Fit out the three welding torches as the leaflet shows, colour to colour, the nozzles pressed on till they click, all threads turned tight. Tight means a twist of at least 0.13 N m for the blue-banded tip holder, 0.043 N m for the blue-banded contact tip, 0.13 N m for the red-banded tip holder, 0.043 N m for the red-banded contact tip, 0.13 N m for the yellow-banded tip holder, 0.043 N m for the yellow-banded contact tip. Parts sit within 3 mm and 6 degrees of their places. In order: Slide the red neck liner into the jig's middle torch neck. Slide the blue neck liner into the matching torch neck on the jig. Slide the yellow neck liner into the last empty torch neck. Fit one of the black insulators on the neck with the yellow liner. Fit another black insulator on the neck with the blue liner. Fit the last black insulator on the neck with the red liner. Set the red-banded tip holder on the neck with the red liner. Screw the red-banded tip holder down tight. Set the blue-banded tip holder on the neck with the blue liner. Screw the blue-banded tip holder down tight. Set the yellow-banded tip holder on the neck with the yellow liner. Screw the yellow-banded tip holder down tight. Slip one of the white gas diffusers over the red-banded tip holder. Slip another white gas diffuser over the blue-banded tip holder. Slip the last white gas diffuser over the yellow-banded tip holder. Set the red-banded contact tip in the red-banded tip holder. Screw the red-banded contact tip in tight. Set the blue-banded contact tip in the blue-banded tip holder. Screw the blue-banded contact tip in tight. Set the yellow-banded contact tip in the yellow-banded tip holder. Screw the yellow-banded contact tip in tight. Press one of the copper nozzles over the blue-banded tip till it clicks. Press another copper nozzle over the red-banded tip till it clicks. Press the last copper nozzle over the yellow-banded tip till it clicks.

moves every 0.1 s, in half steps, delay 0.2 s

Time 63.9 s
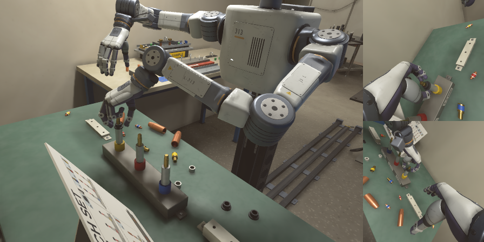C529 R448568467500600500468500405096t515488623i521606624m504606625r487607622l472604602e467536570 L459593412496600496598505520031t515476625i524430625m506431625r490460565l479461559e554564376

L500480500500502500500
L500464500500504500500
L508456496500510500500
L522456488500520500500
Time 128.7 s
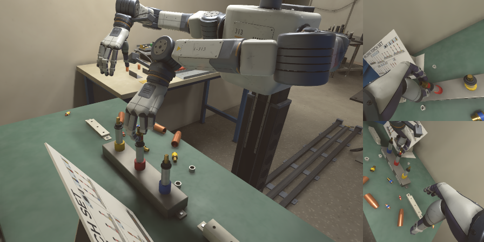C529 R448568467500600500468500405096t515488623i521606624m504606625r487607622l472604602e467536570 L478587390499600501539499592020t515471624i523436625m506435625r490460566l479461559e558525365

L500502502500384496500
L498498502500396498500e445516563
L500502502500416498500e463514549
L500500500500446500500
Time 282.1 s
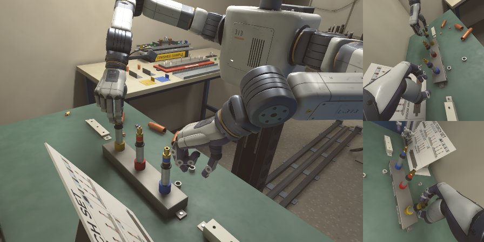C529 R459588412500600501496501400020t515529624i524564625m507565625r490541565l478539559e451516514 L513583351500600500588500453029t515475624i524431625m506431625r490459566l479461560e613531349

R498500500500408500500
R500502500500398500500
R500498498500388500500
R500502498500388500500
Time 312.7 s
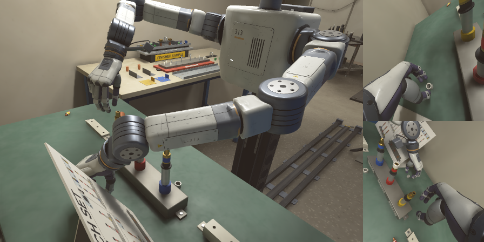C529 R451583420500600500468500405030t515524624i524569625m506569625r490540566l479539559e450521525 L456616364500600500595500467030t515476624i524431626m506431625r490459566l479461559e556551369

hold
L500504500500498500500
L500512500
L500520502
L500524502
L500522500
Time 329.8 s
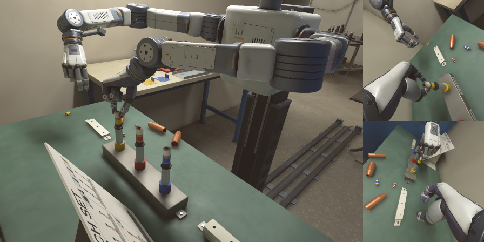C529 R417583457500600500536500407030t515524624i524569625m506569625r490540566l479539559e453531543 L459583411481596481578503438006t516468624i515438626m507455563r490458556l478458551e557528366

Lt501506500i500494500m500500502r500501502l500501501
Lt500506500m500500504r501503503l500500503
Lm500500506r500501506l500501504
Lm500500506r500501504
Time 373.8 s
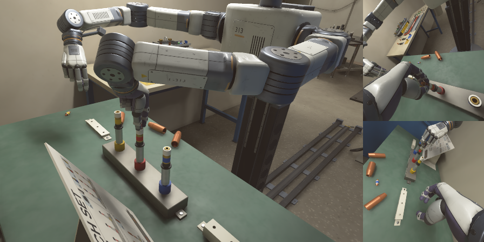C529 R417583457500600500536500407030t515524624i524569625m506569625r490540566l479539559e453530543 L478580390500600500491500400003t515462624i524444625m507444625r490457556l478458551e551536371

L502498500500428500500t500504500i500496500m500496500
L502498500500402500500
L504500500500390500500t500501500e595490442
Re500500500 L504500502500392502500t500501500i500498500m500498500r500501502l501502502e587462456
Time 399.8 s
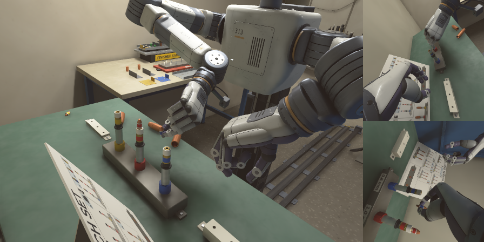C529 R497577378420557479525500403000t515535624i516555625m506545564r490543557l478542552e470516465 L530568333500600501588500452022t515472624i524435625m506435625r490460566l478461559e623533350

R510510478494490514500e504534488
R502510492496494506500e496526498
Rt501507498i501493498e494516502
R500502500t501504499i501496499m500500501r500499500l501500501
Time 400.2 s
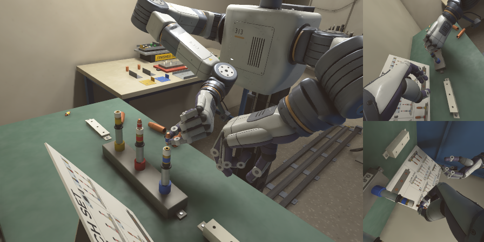C529 R500577369415541467536499407000t515535624i516556625m506545563r490543556l478541551e476520458 L530568333500600501588500452022t515472624i524435625m506435625r490460566l478461559e623532350

Rm500499502r500499501
Rr500499502l501499502
Rm500499502
hold
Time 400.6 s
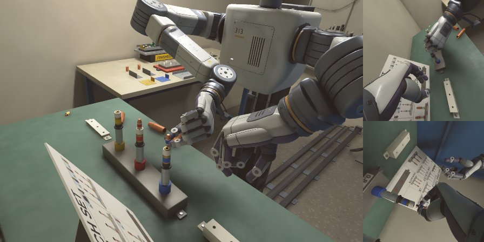C529 R500577369415541466537499407000t516535624i516556626m506544565r490542557l478541552e475522458 L530568333500600501588500452022t515472624i524435625m506435625r490460566l478461559e623532350

hold
R498500502
R498500502498500502500
R498504504496500504500
R500506504496500504500
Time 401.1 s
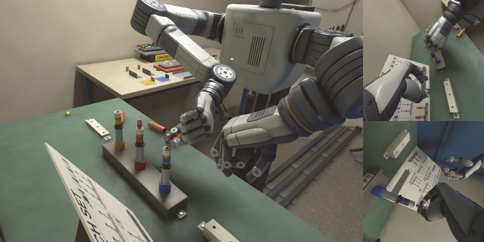C529 R500577369415541466537499407000t516535624i516556626m506544566r490542558l479540553e475522458 L530568333500600501588500452022t515472624i524435625m506435625r490460566l478461559e623532350

R500510502
R500512500498500500500
R500512500
R500508500
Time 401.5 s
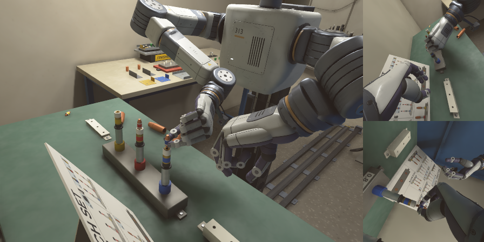C529 R500579370414538465537498407000t516535624i516556626m506544566r490542558l479540553e475523458 L530568333500600501588500452022t515472624i524435625m506435625r490460566l478461559e623532350

R500504500
L500500500
hold
hold
hold
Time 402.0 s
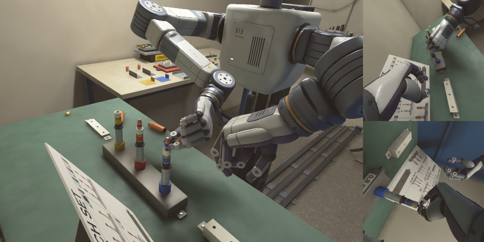C529 R500580370414538465537497407000t516535624i516556626m506544566r490542558l479540553e475524457 L530568333500600501588500452022t515472624i524435625m506435625r490460566l478461559e623532350

Rt500502499i500497499 L498500502500494500500
Rt501500500i501500500 L494500506500486502500
Rt500498500i500502500 L488500512500472500500
Rt500496500i499504500 L484500516500458500500
Rt500492500i499509500m500500502r500500502l500500502 L480500522498448500500
Rt500495500i499508500m500501503r500499504 L478500524498440500500e522486506
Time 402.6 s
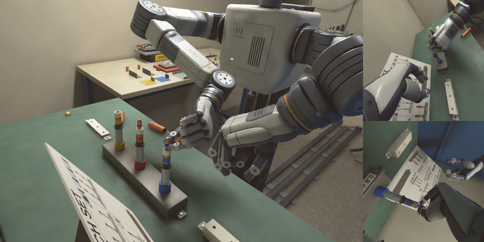C529 R500580370414538465537497407001t515534624i517558626m506544566r490542558l479540553e475525457 L529568334500600501592500461022t515472624i524435625m506435625r490460566l478461559e625532350

R500494500i499505500m500501504r500499505 L477500526500436500500e514482504
R500486500m500501504r500499504l500500502 L475502527500436502500
R498472500500500498500m500500502r500499503e498476506 L475502527500436502500
R496460504502500496500m500500502r500500502l500500502 L477502526500436500500
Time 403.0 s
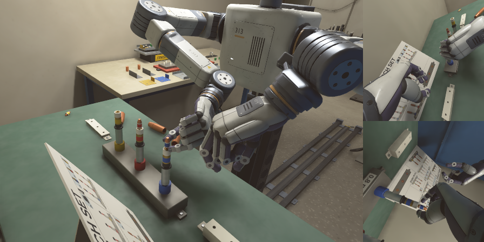C529 R500580370414538465537497407012t515528624i516566626m506544569r490541562l478540555e475524457 L525568339501600500600499500022t515472624i524435625m506435625r490460566l478461559e629530351

R484454514506500488500m500500502r500500502l500500502 L477500526500436500500
R471454529510500480500 L475500529500436500500
R449462549511500472500 L475502529500434500500
R431476567515500464500m500499501l501500501e432470605 L473502527500434500500e432482495
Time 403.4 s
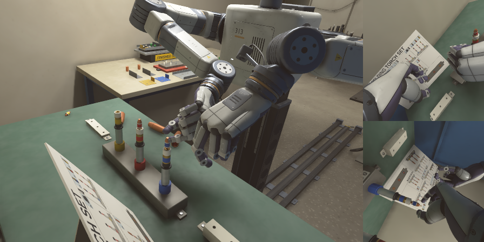C529 R499573371416542466537497407012t515528624i515566626m506544572r490541565l478540557e473519460 L520568344500600500590500544022t515472624i524435625m506435625r490460566l479461559e625528350

R416490580517500462500e430476625 L475500527500436500500
R410496586517500460500m500499501e439484635 L475500527500436500500
R408502590517500460500l500499501e449492641 L477502526500436498500
R408504590517498458500e463490643 L475502527500436498500
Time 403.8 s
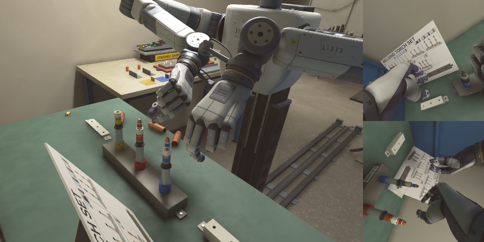C529 R486568383428563471536498407012t515528624i515566626m507544573r490541566l479540559e461513480 L515569349500600500562500579022t515472624i524435625m506435625r490460566l479461559e612525349

R408504590517498458500 L475500527500436498500
R406504590517500460500 L475502527502434500500e408482520
R408506590517500460500 L477502526502434500500e411462528
R408506586517500460500 L477502526500436498500e415444536
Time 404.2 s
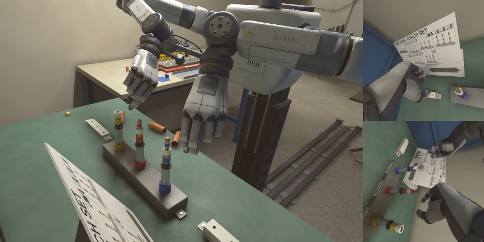C529 R469570402449584479537499407011t515528624i515566626m507543574r490541566l478539559e453511509 L510569355500600499522501598022t515472624i524435625m506435625r490460566l479461559e594523350

R414514582517500460500 L477500526500436498500e417438544
R423526574519500460500 L475502527500436498500e421440550
R441538555517500462500 L474502525500436500500e425446554
R461546535513498468500 L476502524500436500500e429452557
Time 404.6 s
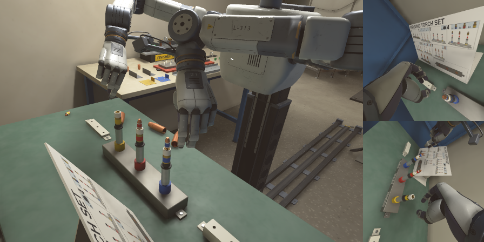C529 R451572420474596489536499407011t515528624i515566626m507543574r490541566l478539559e452515528 L505569360500600500476500597022t515472624i524435625m506435625r490460566l479461559e577513357

R480544516510498478500 L478502522502438500500e433456561
R492534506508500486500 L478502522502440500500e439476555
R498518500 L480504520500448500500e451500539
R500508500 L484508516500460500500
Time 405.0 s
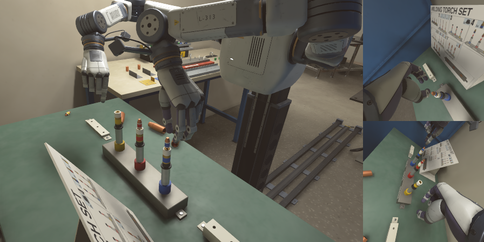C529 R442580429497600499537500407011t515528624i515566626m507543574r490541566l478539559e451523530 L500570365500600500436500577022t515472624i524435625m506435625r490460566l479461559e562503368

L490510510500474500500
L496508506500486500500
hold
L500502500
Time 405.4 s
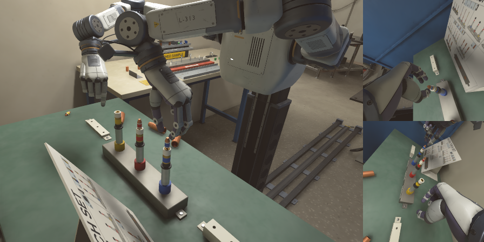C529 R442583429500600501537501407011t515528624i515566626m507543574r490541566l478539559e450524529 L497571369500600500416500554022t515472624i524435625m506435625r490460566l479461559e554504374

hold
hold
L500500500
hold
hold
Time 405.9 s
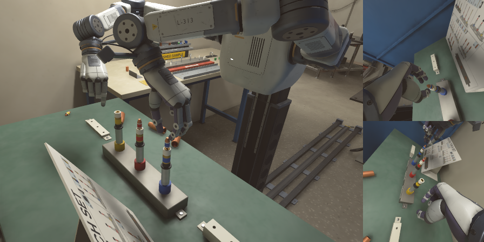C529 R442583429500600501536501407011t515528624i515566626m507543574r490541566l478539559e450524529 L497572369500600500415500553022t515472624i524435625m506435625r490460566l479461559e554505374

L500504500t500498500i500501500
L500510500t500493498i499503499m500503499r500500499l500500499
L500518500502498500500t500498500i500501500m500501500r500500501l500500501
L502524500t500495499i499503500m500503500r500500499l500500499
L500526500t500502500i500499500m500499500r500500501l501500501
L500526500t501495499i500502499m500502499r500500499l501500499
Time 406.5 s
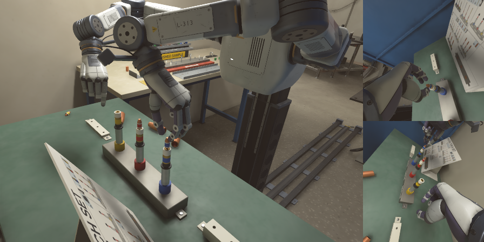C529 R442583429500600501536501407011t515528624i515566626m507543574r490541566l478539559e450524529 L497573369500600500415500552016t515468623i523437625m506437624r490460565l478461559e554506374

L500520502t500501500i501500500m500501500r500500501l500500501
L500514502t500496500i500503500m500503500r500500499l500500499
L500506500t501493498i499505499m500504499r500500497l500500497
Lt501491498m500504499l501500497
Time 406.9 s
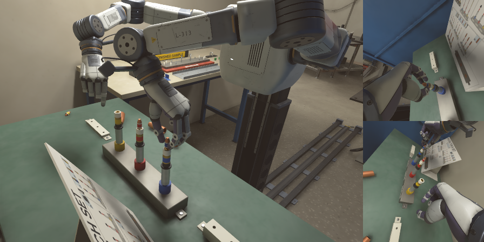C529 R442583429500600501536501407011t515528624i515566626m507543574r490541566l478539559e450524529 L497578369500600501415500552013t515466623i524438624m506438624r490460565l479461559e553509374

Lt499505501i500498501m500497501r500500501l500500501
Lt499508502i501496502m500496502r500500502l500500502
Lt499506501i501496501m500502501r500500503l500500503
Lt500502501
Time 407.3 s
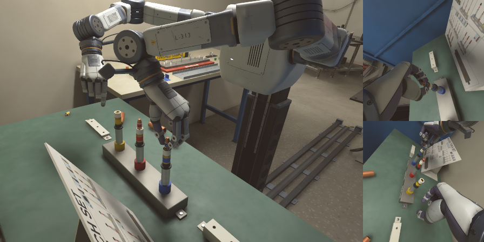C529 R442583429500600501536501407011t515528624i515566626m507543574r490541566l478539559e450524529 L497579369500600501415500552007t516463623i523441624m506441624r490460563l479461557e553509373

L500500500500502500500m500505500
L500500500500504500500m500505500
L500500500500506500500m500505500
L500500500500516500500m500505500
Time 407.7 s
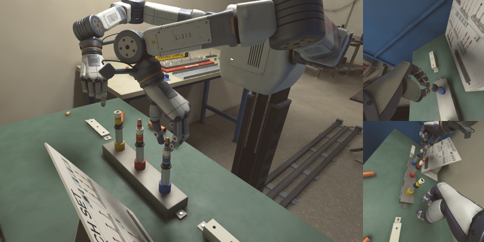C529 R442583429500600501536501407011t515528624i515566626m507543574r490541566l478539559e450524529 L497579369500600501415500552014t515469624i524437625m506443625r490460566l479461560e553509373

L500500500500530500500t500495499i500502500m500501499
L500500502500556500500t501490498i499504499m500502498r500500498l500500498e522474492
L498500500500578500500t501486496i499506499m499504497r500500497
L500498500500596500500t501488496i499506498m499506497l501500497
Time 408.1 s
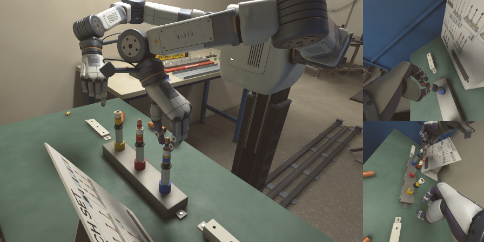C529 R443583429500600501536501407011t515528624i515566626m507543574r490541566l478539559e450524529 L497579369500600501421500562012t515468625i524437625m506446626r490460566l479461560e554508373

L502498498500606502500r500500497e563468469
L502498498500612502500r500500497l501499498
L502498498500612502500r500500497l500500498
L500498498500614500500t499491497r500500497l500500498e591494456
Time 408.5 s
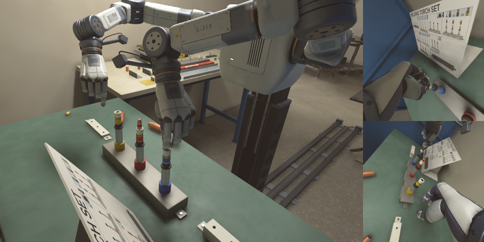C529 R442583429500600500536500407011t515528624i515566626m507543574r490541566l478539559e450524529 L497579369501600501474500597002t516462623i523441624m505447624r490460563l479461557e564502368

L500498498500612502500r500500497l500500498
L500498500500612502500e597512460
L500498500500610502500r500499497l500499498
L500498500500600502500e574518477
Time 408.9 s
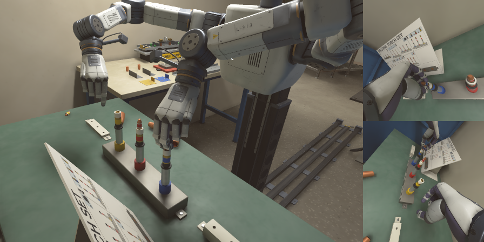C529 R443582429500600500536501407011t515528624i515566626m507543574r490541566l478539559e450524529 L498579369501600500551499586002t517462623i523441624m505448624r490460560l479460554e581501359

L500498500500588502500
L498498500500580500500t498492497i499504499r499499499l500499499
L498498500500574500500
L498498502500572502500t497493498m501503499r499499499l500499499e520558482
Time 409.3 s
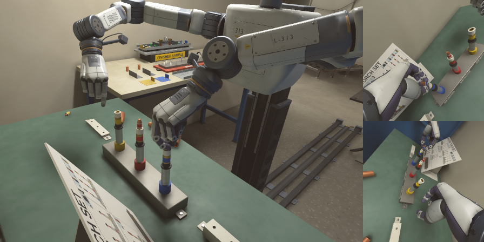C529 R443583429500600501536501407011t515528624i515566626m507543574r490541566l478539559e450524529 L498579369501600499595500532002t517461623i523441624m505447624r491459557l479459552e597504354

L498498502500572502500t498491497m501504498r500498499e514586478
L498498502500578500500e498604480
L500498502500584500500t498490496m500504498
L500500502500592500500
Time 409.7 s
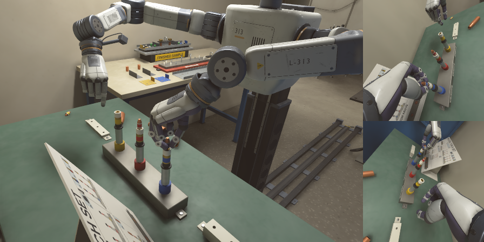C529 R442583429500600501536501407011t515528624i515566626m507543574r490541566l478539559e450524529 L498579368500600499598500482003t516462624i523442624m506448625r490458556l478458551e601515351

L500500502500602498500
L500500502500610498500
L500500504500614500500
L500498504500610500500e395508534
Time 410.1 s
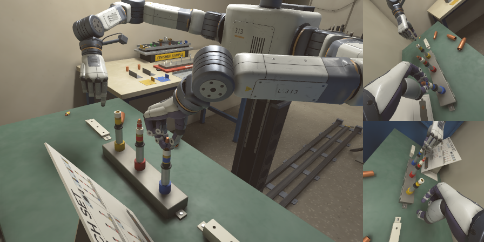C529 R442583429500600501536501407011t515528624i515566626m507543574r490541566l478539559e450524529 L498579368499600499575500434002t516462623i523441624m506447625r490457556l478458551e593529350

L500498504500592498500
L502498504498568498500
L502498502498536498500
hold
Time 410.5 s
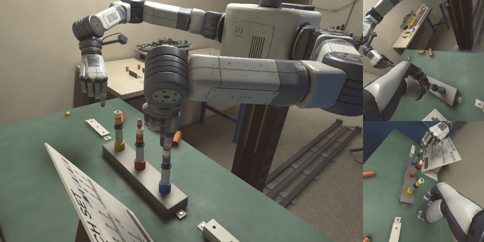C529 R442583429500600501536501407011t515528624i515566626m507543574r490541566l478539559e450523528 L497579368499600501502501400002t516462623i523442624m506448625r490457556l478458551e573532356

hold
hold
Lt498494498i500502499m500502499
L504498502498496500500t500499500i500501500m500501500
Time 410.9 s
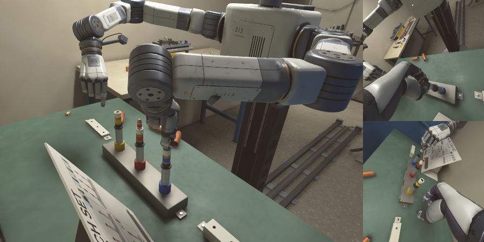C529 R442583429500600501536501407011t515528624i515566626m507543574r490541566l478539559e450523529 L497580368499600501486501401002t516462623i523442624m506448624r490457556l478458551e569532358

L504498502498482500500t500502500i500498500m500498500
Re500500498 L504498500498462498500t500503500i500497500m500497500e538494481
L504500500498430498500i500497500
Re500500498 L504500498498404498500i500499500m500498500e595492464
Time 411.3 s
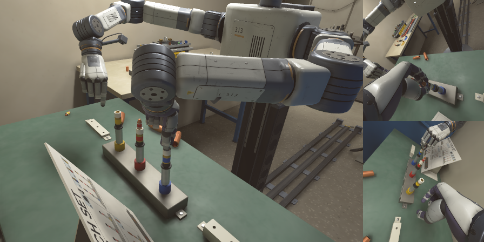C529 R442583429500600501536501407011t515528624i515566626m507543574r490541566l478539559e450523529 L497579369499600501494501400006t517465624i523441624m506447625r490457556l478458551e570532357

L506500498500390500500i500502500
L504500500500388500500t500499500e604480474
Re500506502 L504502500500394502500
L502500502500402502500e568450493
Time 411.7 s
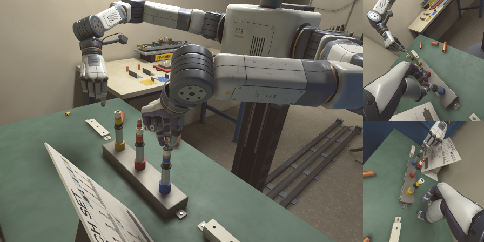C529 R442583429500600500536501407011t515528624i515566626m507543574r490541566l478539559e450523529 L497579369500600500556500417009t516466624i523440624m506444625r490457556l478458551e586531351

L502502502500408502500
L502498502500416500500
L502502502500420500500m500502499
L502502502500420500500e502474504
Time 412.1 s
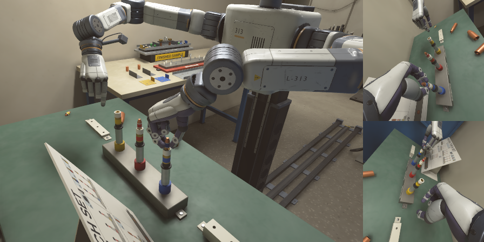C529 R442583429500600500536500407011t515528624i515566626m507543574r490541566l478539559e450524529 L497579369500600500595500469008t516466624i523441624m506444625r490457556l478458551e600523349

L502502502500420502500e492508500
L502500502498416500500e478524498
L502502502498404500500m500503498
L498500502498394500500m500504498
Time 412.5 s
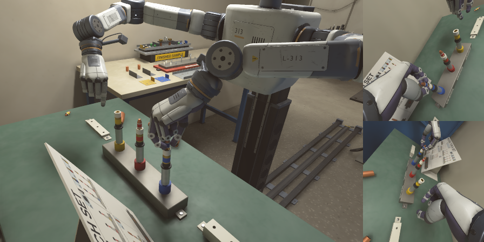C529 R442583429500600501536501407011t515528624i515566626m507543574r490541566l478539559e450524529 L498579369500600500597499524008t516465624i523441624m506443625r490457556l478458551e601518350

L498500502498390500500e410486522
L498500502498388500500
L498500502498386500500e397480538
L498500502498388498500
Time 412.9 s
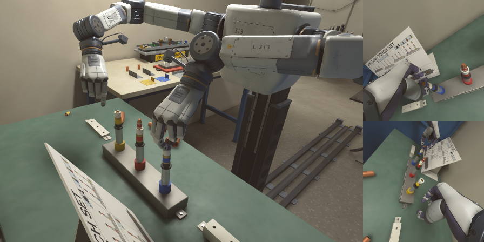C529 R442583429500600501536501407011t515528624i515566626m507543574r490541566l478539559e450524529 L498579369500600501556499583008t516465624i523441624m507444624r490457556l478458551e588519352

L498500502498388498500e405470552
L498500504500388498500e411448564
L498498500498388498500e417440570
L498496500498390498500m499503500e429462563
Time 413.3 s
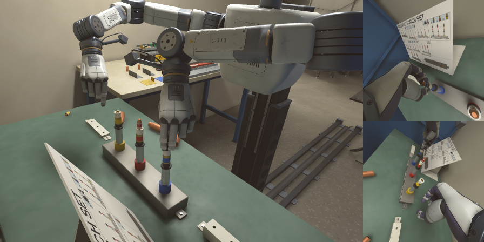C529 R442583429500600501536501407011t515528624i515566626m507543574r490541566l478539559e450524529 L497580369500600501481499598008t516465624i523441624m507445624r490457556l478458551e569516360

L498496500498404500500
L498498498498424500500
L500502498500456500500m500502499
Li499501500
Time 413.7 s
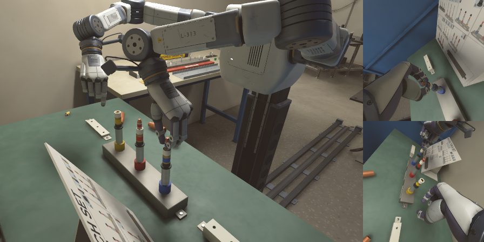C529 R442583429500600501536501407011t515528624i515566626m507543574r490541566l478539559e450524529 L497579369500600501422499562007t516465624i523441624m506446625r490457556l478458551e556509371

hold
Li500501500m500500499
Lt499497501i501497501m500499501r500503510l501503509
L498500498m500498501
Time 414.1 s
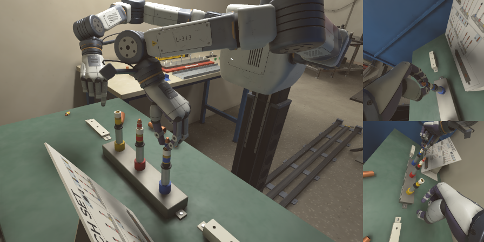C529 R443583429500600501536501407011t515528624i515566626m507543574r490541566l478539559e450524529 L497579369500600501415499552007t516465624i523441625m506446624r490457556l478458551e553511372

Lt499496500
L500498498500502500500t500498499i500501500m501500500l500500502e498492504
L500500498500508500500t500495498i500503499m500503499r500500499l500500499
L500500498500518500500t500494498i499504499m500504498r500500497l501500497
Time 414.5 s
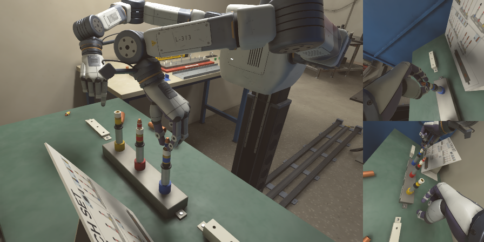C529 R442583429500600500536501407011t515528624i515566626m507543574r490541566l478539559e450524529 L497579369500600501415499552007t515463625i524438625m506444625r490460565l479461560e553511372

L500500498500530500500t500492498i499503499
L500500498500554500500t500494498m500502499r500500497l501500497
L502500498500578500500t500493498m500503499r500500497
L502500498500598500500t500492497i500503499l500500497e550466475
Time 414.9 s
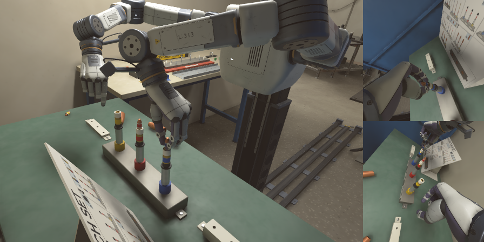C529 R442583429500600500536501407011t515528624i515566626m507543574r490541566l478539559e450524529 L497579369500600501424500565004t516462624i523441625m506445625r490460563l479461557e554509372

L502500498500608500500t500490497m500504498r500500497
L502500498500614500500t501489496i500504499m500504498l500499498
L500500498500614502500r500499497l500499498e585484458
L500500498500612502500t500489496m500504498
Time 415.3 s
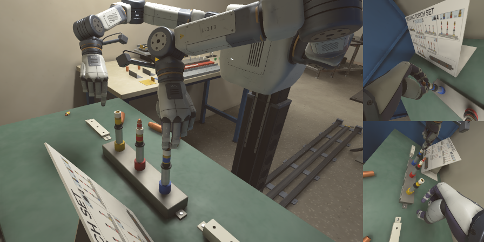C529 R442583429500600500536500407011t515528624i515566626m507543574r490541566l478539559e450524529 L497579369501600500483500599004t516462624i523442625m506446625r490460559l479461554e564504367

L500500498500614502500l500499498e599502458
L500500498500614500500r500499499
L500500500500612500500e593520466
L500500500500600502500e572516479
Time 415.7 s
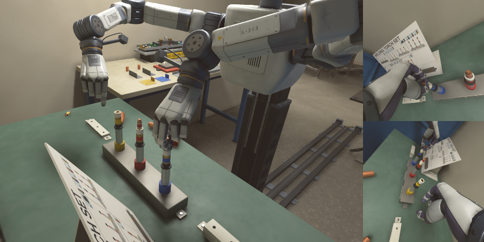C529 R443583429500600500536501407011t515528624i515566626m507543574r490541566l478539559e450524529 L498579369501600500558500581003t516462624i524442625m506446624r490459557l479460552e582502359

L500500500502586502500r499499499l500499499e552506489
L500500500502580500500
L498498500500576502500
L498498502500574502500e518556482
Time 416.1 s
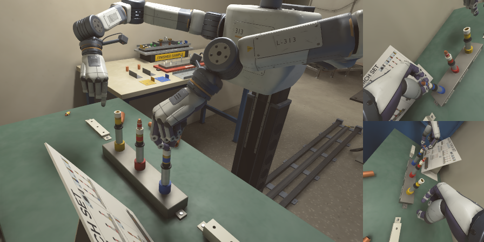C529 R443583429500600501536501407011t515528624i515566626m507543574r490541566l478539559e450524529 L498580369501600500596499526003t516461624i524442625m506445624r490458556l478459551e596505354

L498498502500572502500e512584478
L498498502500578500500e500604480
L498498502500584500500e482606488
L498500500500592500500
